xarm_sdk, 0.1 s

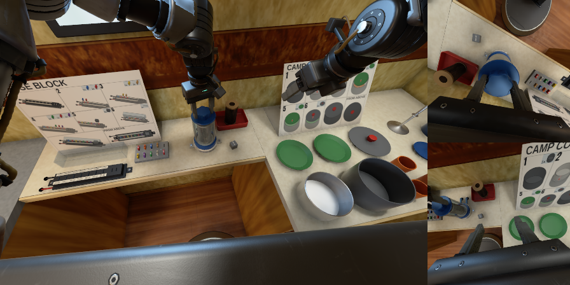R 474 -266 309, 46 11 -88, 23 -97 0, 66. L 545 -3 191, 0 0 -100, -35 94 0, 50. Base. Head -5 54. Camera 123 -6 594, 58 -5 -81, -8 -100 0
right.set_servo_cartesian([474.0, -266.3, 309.5, 179.7, -27.8, 13.6])
right.set_gripper_position(507)
left.set_servo_cartesian([545.1, -2.5, 190.6, 180.0, 0.1, -159.3])
left.set_gripper_position(384)
base.move(0.0, 0.0, 0.0)
head.move(-4.6, 54.3)

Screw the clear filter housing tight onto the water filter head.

right.set_servo_cartesian([473.7, -266.6, 309.5, 179.8, -27.9, 13.6])
left.set_servo_cartesian([544.2, -3.6, 191.5, 180.0, 0.1, -162.3])
left.set_gripper_position(523)
